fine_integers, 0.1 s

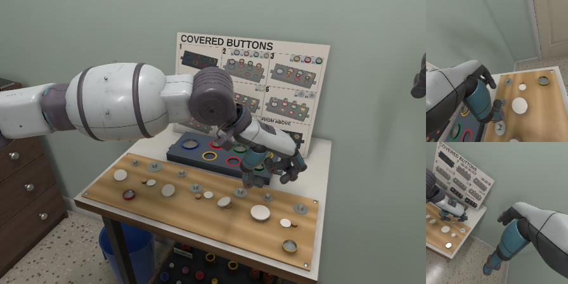R 663 -413 325, 0 0 -100, 100 0 0, 119, tips 21 -14 152, 30 130 154, 6 130 155. L 783 -216 49, 3 -5 -100, -50 86 -6, 20, tips 24 -30 133, 25 -86 135, 9 -54 91. Camera 283 -259 486, 78 28 -55, 34 -94 -1
66306,-41304,32532,-22218,-22206,-5,11900,2126,-1355,15192,2996,12955,15362,572,13023,15452,78263,-21607,4868,-8099,30206,-859,1988,2405,-2977,13334,2548,-8631,13532,895,-5379,9068

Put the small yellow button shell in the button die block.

66292,-41291,32532,-22220,-22211,-3,11900,2124,-1353,15192,2996,12954,15362,572,13023,15453,73525,-24139,4968,-8232,30167,-858,1993,2412,-3003,13332,2550,-8644,13527,895,-5434,9216
